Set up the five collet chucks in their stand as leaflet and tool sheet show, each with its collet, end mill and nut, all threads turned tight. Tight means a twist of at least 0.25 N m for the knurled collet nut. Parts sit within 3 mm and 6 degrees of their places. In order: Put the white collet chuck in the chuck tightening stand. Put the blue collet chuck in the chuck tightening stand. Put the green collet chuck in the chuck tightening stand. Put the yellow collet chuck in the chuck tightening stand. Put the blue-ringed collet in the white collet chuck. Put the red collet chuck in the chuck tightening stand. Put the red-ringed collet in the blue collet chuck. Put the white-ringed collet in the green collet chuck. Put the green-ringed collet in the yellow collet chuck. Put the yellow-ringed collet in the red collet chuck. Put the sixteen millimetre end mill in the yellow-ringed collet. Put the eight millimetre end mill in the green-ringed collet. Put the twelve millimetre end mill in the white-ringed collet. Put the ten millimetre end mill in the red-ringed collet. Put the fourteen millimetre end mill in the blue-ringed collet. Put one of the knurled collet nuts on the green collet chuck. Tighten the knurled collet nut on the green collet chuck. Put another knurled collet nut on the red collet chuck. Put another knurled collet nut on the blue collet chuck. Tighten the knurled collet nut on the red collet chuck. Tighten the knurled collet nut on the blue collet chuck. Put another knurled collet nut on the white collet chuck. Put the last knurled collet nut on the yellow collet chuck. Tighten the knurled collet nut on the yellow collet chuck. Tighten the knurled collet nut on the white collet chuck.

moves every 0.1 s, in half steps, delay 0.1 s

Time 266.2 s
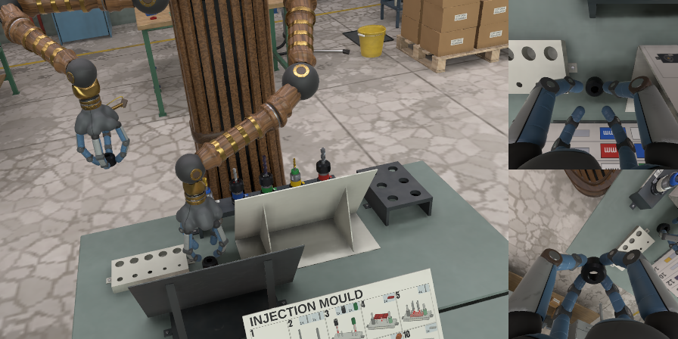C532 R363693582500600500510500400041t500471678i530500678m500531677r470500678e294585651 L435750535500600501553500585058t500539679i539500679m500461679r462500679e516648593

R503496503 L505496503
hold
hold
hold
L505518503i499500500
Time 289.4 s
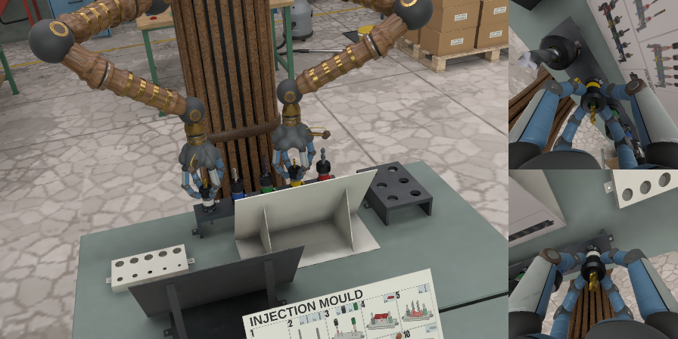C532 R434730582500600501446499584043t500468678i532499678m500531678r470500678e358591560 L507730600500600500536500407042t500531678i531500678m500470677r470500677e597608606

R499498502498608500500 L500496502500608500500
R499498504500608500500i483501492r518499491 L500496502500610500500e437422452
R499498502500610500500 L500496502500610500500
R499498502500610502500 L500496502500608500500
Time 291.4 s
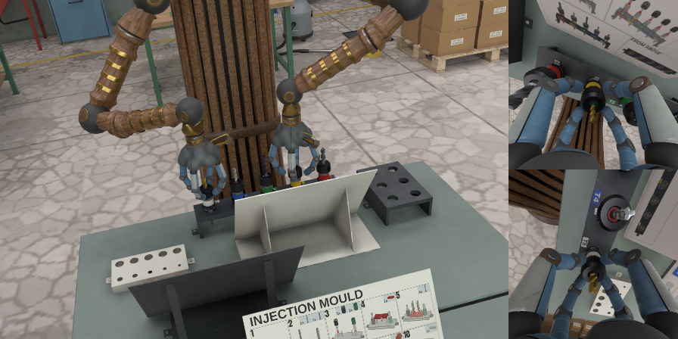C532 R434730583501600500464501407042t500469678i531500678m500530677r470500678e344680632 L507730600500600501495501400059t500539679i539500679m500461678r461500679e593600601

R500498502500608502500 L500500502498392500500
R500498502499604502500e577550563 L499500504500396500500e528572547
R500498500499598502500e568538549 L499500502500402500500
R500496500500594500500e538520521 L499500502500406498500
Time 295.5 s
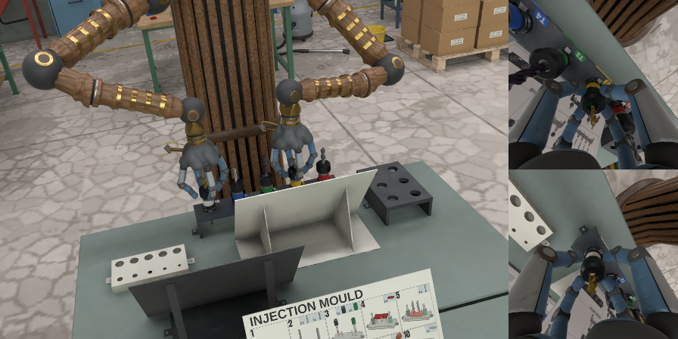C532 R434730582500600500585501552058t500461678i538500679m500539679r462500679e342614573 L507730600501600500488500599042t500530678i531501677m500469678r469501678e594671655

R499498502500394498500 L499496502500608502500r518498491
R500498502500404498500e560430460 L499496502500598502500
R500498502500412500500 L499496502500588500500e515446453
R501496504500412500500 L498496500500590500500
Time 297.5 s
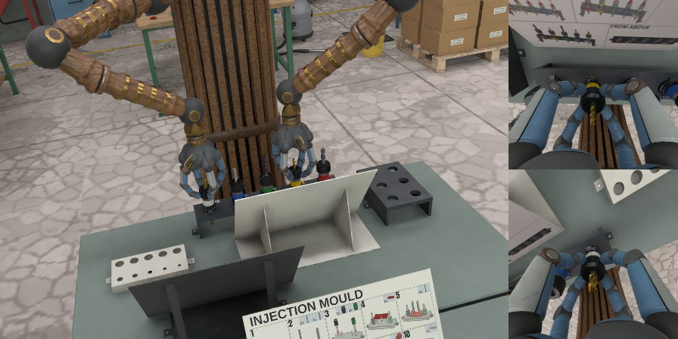C532 R434730582500600501460500592043t500468678i531499678m500530678r469500678e354596562 L507731600500600500441500419042t500530678i531501677m500469678r470500678e585592595

R500498502500604502500t500511495i481501491 L499496502500604500500
R500498502500598502500 L499498502500598500500
R501498504498598500500 L500496502500572500500t500494498i492499497m499511496r509499496e453466483
R499498504498602500500 L499496502500534500500t500501500i500501500m500501500r500501500
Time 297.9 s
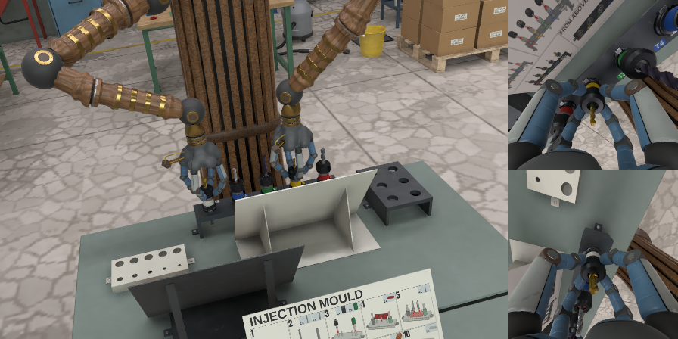C532 R434730582500600501537499593042t500469677i531500678m499531678r469500678e342612572 L507731600500600500402500482042t500530678i531500677m500468678r470500678e570578587

R501498504500606502500 Li501500500m500499500r499500500
R500498502500608502500 L500498502t500502500i501501500r499500500
R500498502500608500500 L500498502500474500500t500502500i502501500m500499499r498500500
R500498502500608500500 L500500502500430500500t500503500i502501499m500499499r498500499
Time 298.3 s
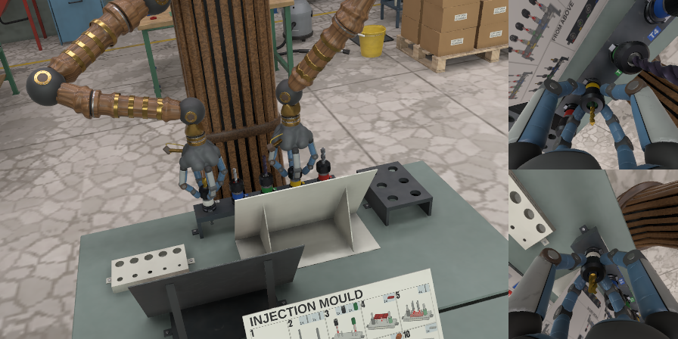C532 R434730582500600500593500538042t500469677i531500678m499531678r469501678e334630585 L507730600500600500401500488046t500532678i533500678m500466679r468500679e567576586

R500498502500608502500 L502500501500400500500t500506500i506500500m500496499r494500500
R500498502500610502500 L503500503500392500500t500506500i504499500m499495499r494500500
R500498502500610500500 L503500503498390500500t500504501i504499501m500496500
R500498502500608500500 L503500503498390500500t500502501m500498501
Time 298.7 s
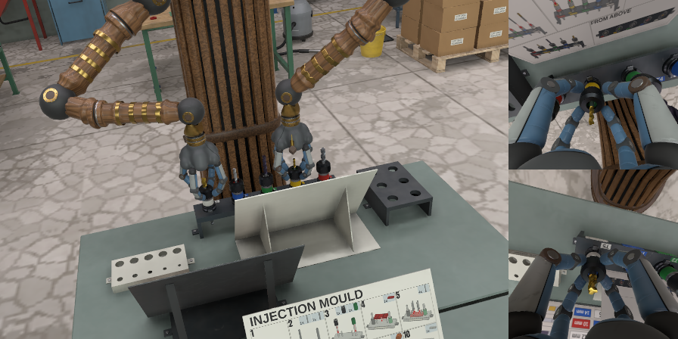C532 R434730582500600500590500456042t500469677i531500678m500531678r470501678e332649601 L507730600500600501434501425057t500538678i538500678m500461678r462500679e581587592

R500498502500608502500 L500500502498392500500
R500498502500608502500 L500500502500392500500
R500498502500608502500 L500502502500392500500
R500498502500608502500 L500502502498392500500
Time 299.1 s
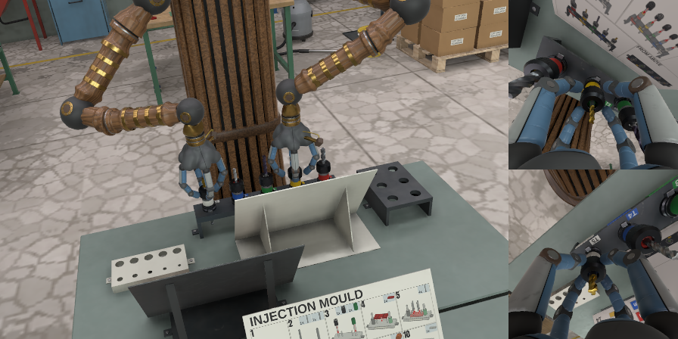C532 R434731583500600501529501404042t500469677i531500678m500531678r470501678e336668619 L507730600500600501512501401060t500539679i539500678m500460679r461500679e594603602

R500498502498608500500 L501500504498392500500
R500498502498608500500 L501500504500392500500
R500498502500608502500 L500500502500394500500
R500498500500608502500 L499500502500394498500
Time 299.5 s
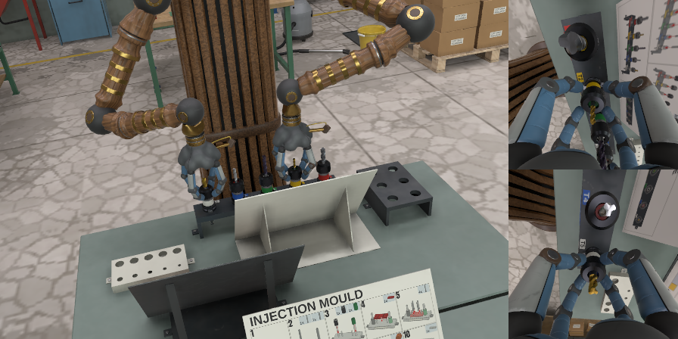C532 R434731583501600500449501414042t500469677i531499678m500531677r470500678e347684637 L507730600499600500581501442059t500539679i539500678m500460679r461500679e603621615

R500498500500604502500 L499500502500396498500e506574550
R499496502499600502500 L499500502500400500500
R499496502499596502500e545522530 L500500502500404500500
R500498502500594500500e518508508 L500500500500406498500
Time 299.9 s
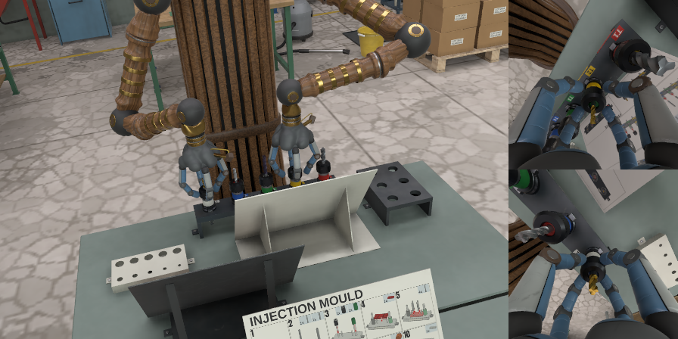C532 R434731583500600501403500475042t500469678i531499678m500530677r470500678e363694650 L507730600499600501599501516059t500539679i539500678m500460679r461500679e605638627

R498496500500588500500t500509496i485501493m501487494r515499493e505502497 L499500502500406498500
R498496500500556500500t500503499i494500498m500495498r506500498e498498490 L498500500498402499500
R498498500498520500500t500499500i501500500m500501500r499500500e490494486 L499500502498396500500
R499498502498504500500t500499500i501500500m500501500r499500500e486492485 L499500502500392500500
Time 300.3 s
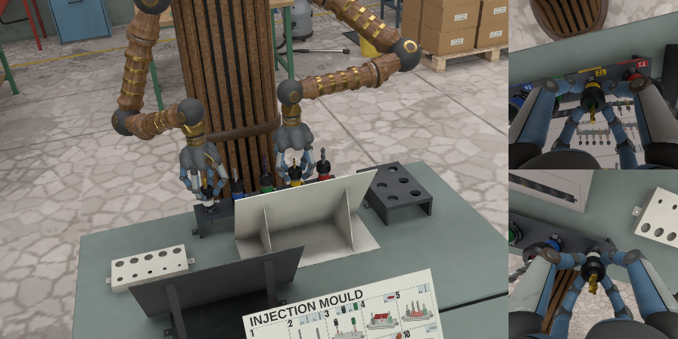C532 R434731583500600501404500527043t500468678i531499679m499531678r469500678e364695651 L507730600500600500562500579059t500539679i539500678m500460679r461500679e603654640

R499498502500494500500t500498500i502500500m500502500r499500500e483490482 L499500502500392498500
R498498500500458500500t500498500i502500500m500502500r499500500e464478464 L499498502500392498500
R500500502500416500500t500497500i503500500m500503500r497500500 L499500502500392498500
R499500502500394500500t500498500 L499500502500392498500
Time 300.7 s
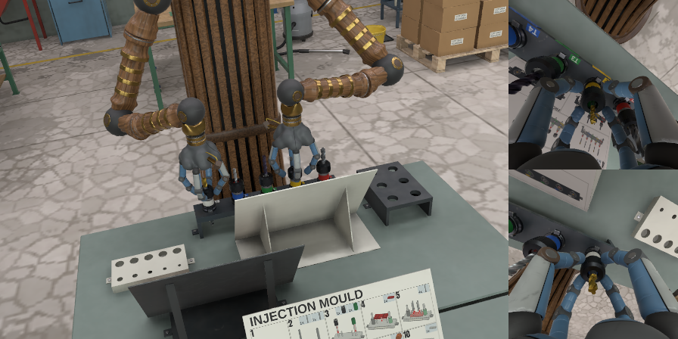C532 R434730583500600500400500507048t500465678i534499679m499533678r466500679e359692647 L507730600499600501484499599059t500539679i539500678m500460679r461500679e594672656

R499498502500390498500i503500500 L499500502500392498500
R500498502500390498500t500499500i503500500m500502500r497500500 L499500502500392498500
R500498502500390498500m501503501 L499500502500398498500t500497500i499500500m500503500r502500500
R500498502500390498500t500498501 L499500502500434498500t500495500i496500500m500505500r504500500e457528525
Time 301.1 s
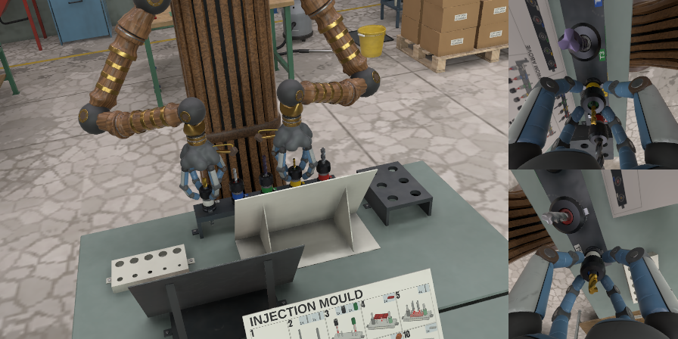C532 R434730582499600500428499431053t500463678i537499679m499536678r463500679e344680631 L507730600499600501416499555059t500539679i539500678m500460679r461500679e578688671

R501498504501394498500 L500500502498476499500t500495500m500505500r504500500e498500499
R502500501501432498500i501501500m500501500r499500500 Lt500495500i496500500m500506500r504500500
R502500501501474498500m500501500 L501498504t500496500i496500500m500506500r504500500
L501498504500500500500t500497500i496500500r504500500
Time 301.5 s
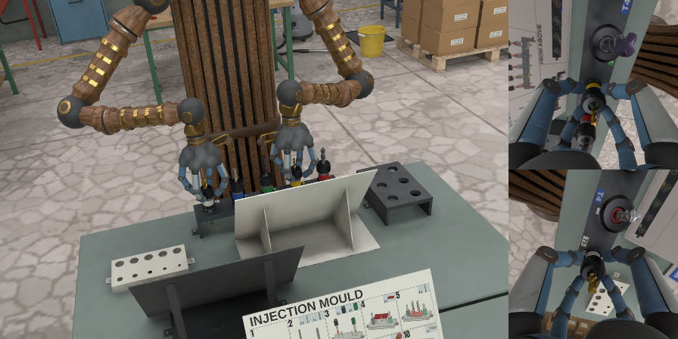C532 R434731582500600500481500402057t500462679i538500679m500538679r462500679e336665615 L507731599500600500407500537047t500533679i535500679m500466679r465500679e574690674

R499496504500500500500 L501498504t500499499i499500500m500502499r501500500
R499498504 Lt500494497i494500497m499508496r506500497
R500500502500496500500 Lt500489495i488500494m499515493r513500494
R500500502500460500500 Lt500486494i483500492m499520490r517500492e510494489
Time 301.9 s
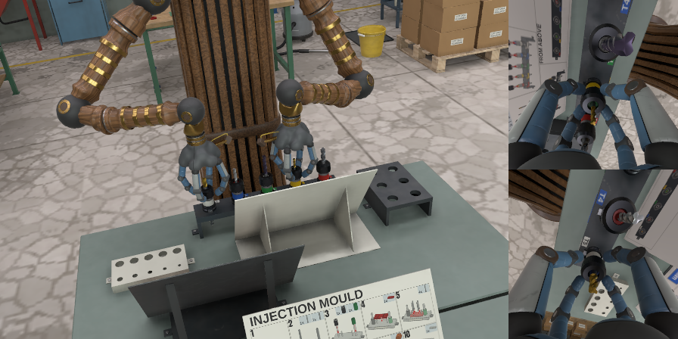C532 R434730583500600500482500402057t500462679i539500679m500538679r461500679e335665615 L507731600500600500407500537044t500531679i532500678m501468679r468500678e573691674

R500498502500416500500 L500498502500506500500t500486494i483500492m499521490r517500492e520486483
R500498502500394500500 L500498502500544500500i483501492r517500492e543468467
R500498502500392498500 L500498502500586500500
R503498503500392498500 L500496502500604500500m500521490
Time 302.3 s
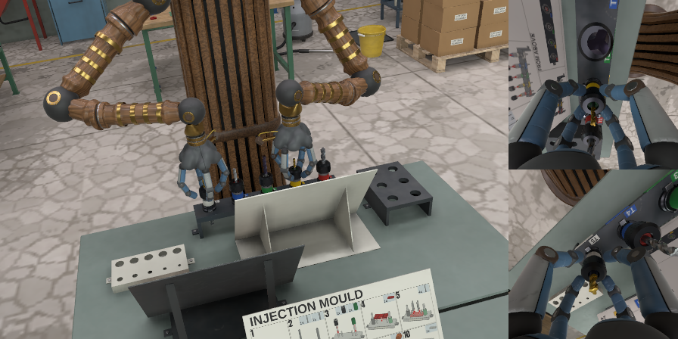C532 R434731582499600500543500410057t500462679i539500679m500538679r461500679e333653604 L507731600500600500418500557042t500530678i531499677m500469679r469500678e579687671

R503498503500392500500e507410422 L500496502500608500500
R500498502500392500500 L500496502500610502500
R499498502500392498500 L500496502500610502500
R499498504501392498500 L500496502500610502500
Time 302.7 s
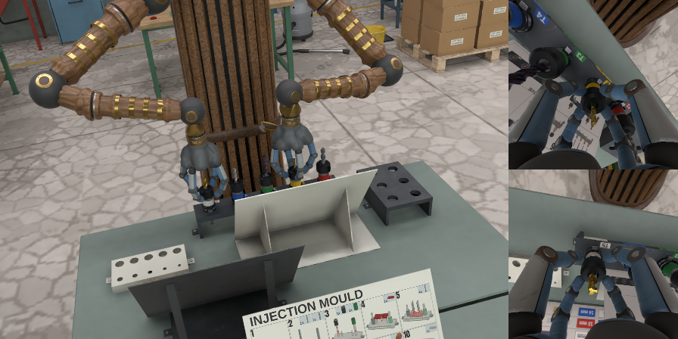C532 R434731582499600500595500470057t500462679i539500679m500538679r461500679e334634587 L507731600501600500486500599042t500530679i531500677m500469678r469500678e594672656

R499498504502392500500 L500496502500610502500i485501493m500520490e543414425
R500498502500392500500 L500496500500608502500
R500498502500392500500e549412440 L498496500500608502500
R500496502500392500500 L499496502500608500500
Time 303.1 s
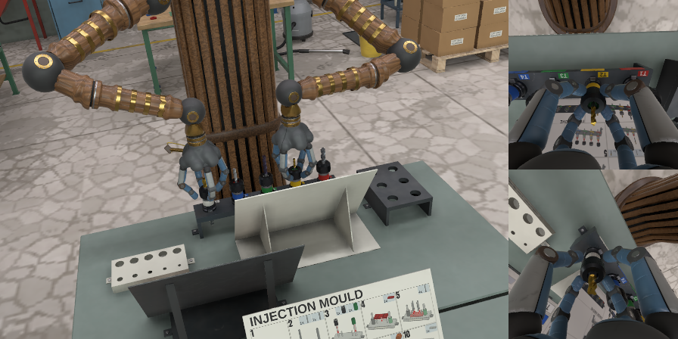C532 R434731583500600500586500550057t500462679i539500679m500538679r461500679e341616574 L507731600500600500563499577042t500531679i531500677m500469678r469500678e603654640

R500498502500392498500 L499496502498608500500m500519491r516499493
R499498504500392498500 L498496500500608502500
R499498502500392500500 L498496500500608502500e496410435
R499498502500392500500 L499496502500608502500
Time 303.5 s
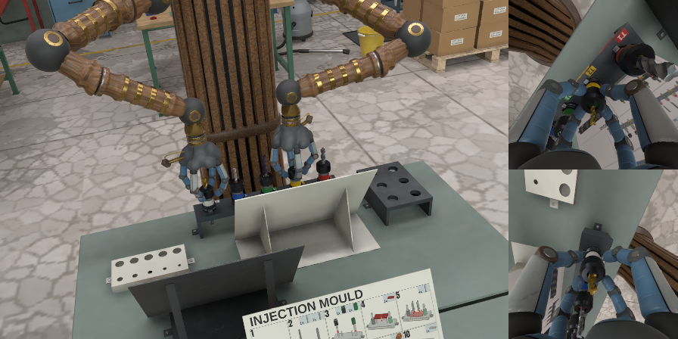C532 R434731583500600500521500598057t500462679i539500679m500538679r461500679e353598563 L507731600501600500600499506042t500531679i531500677m501469678r469500678e605636625

R500498502500392500500 L499496502500608502500
R500498502500398500500 L499496502500604500500
R499498502500404500500e573446480 L499496502500598500500t500487494i486500494m498519491r515500493
R499498502500406500500e543470489 L499496502500594500500
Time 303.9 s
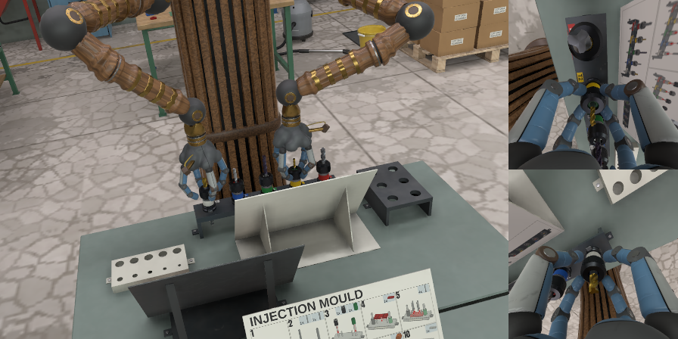C532 R434731582500600500445500583057t500462679i539500679m500538679r461500679e370583556 L507731600500600500573500432042t500530679i531500677m501469678r469500678e601618612

R499498504500406500500e514492497 L499496502500594500500
R497498503500422500500t500505500i495500500m500496500r504500500e498502500 L496496501500596500500
R497498503500458500500t500506500r505500500e488508503 L496496501502602500500
Rt500506500i495500500m500495500e484512504 L499496502502606500500
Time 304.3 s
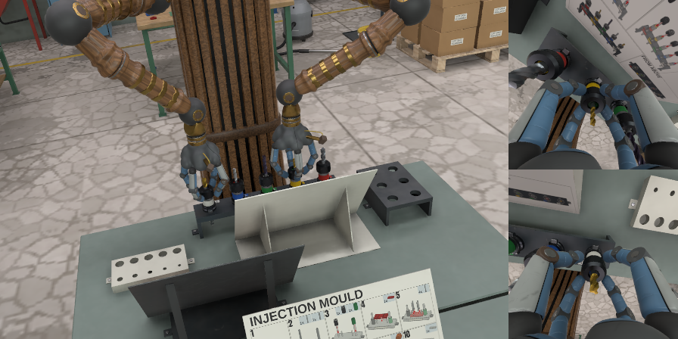C532 R434730582500600500406500535053t500464679i537500679m500537679r463500679e374580555 L507731600500600500509500400042t500531679i531500678m500469678r469500678e594603602

Rt500504500i495500500m500495500r505500500e481516505 L499496502500608500500
R500500502500518500500t500501500i499500500m500498500r501500500 L499496502500608500500
R499500502500560500500t500506497i493499497m500494497r506500497 L499496502500608500500m499518492r514499494
R499500502500594500500t500511495i486500493m500487494r513500494 L499496502500608500500
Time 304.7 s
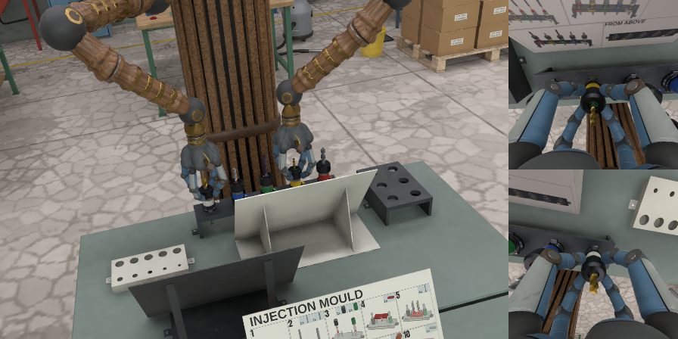C532 R434730582499600500410499544046t500467680i534500679m500533679r467500679e369583556 L507731600500600500433500425042t500530679i531498677m498469679r469502678e581588593

R499500502500600500500t500514494i481500491m500483492r517500492e424574533 L497496503500602500500t500488494i486505494m504518491r514494493
R499498504500590500500t500513494i482501491m499483492r516500492 L499496502502590500500i487508494m509518491e454462482
R499498504500556500500r516500492 L500496502502556500500t500490495i488510495m512518492r512491495
L502496501500522500500t500490495i487514494m514518492r511490495e494496500
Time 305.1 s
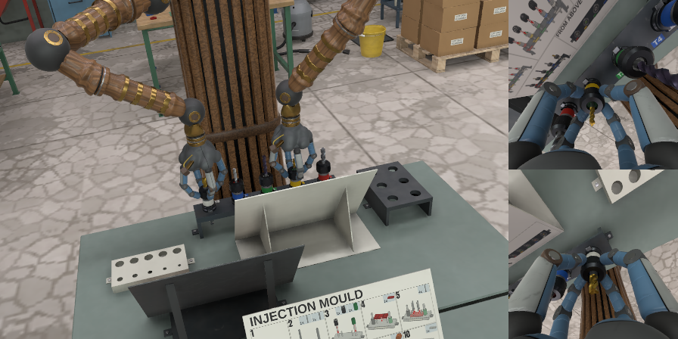C532 R434731582500600501458499591041t500469678i531500678m500531677r470500677e354597563 L507731600500600500401500485040t500529678i531492677m492469678r471505677e569577587

R502498501498502500500m500484492 Lt500489494i484515492m515520490r512489494
Li484516492m516519490r512488494
L500498500
R500498502500506500500 Lt500490496i487508494m507515493r509496496
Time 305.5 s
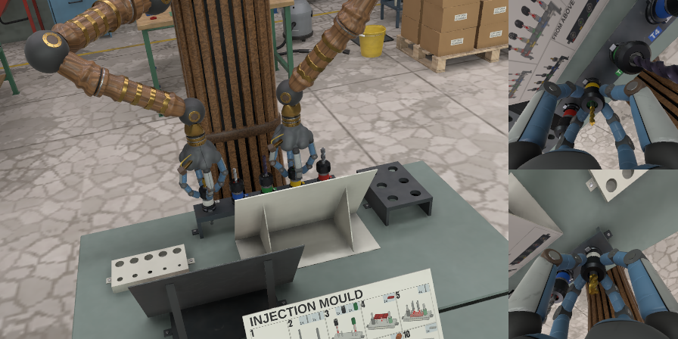C532 R434731582500600500462500592041t500470678i531500678m500531677r470500677e352599564 L507731600500600500401500489040t500530678i532494678m494470678r471503677e569577587

R500498502500536500500 Lt500497499i495504499m504505499r503498499
R500496502500570500500 L498498500500502500500t500500499i500499500m499499500r500504500
R499496502500586500500 L498498500t500501500i501500500m500498500r499504500
R499498502500588500500 L498498500500494500500t500501500i502500500m500498500r499504500
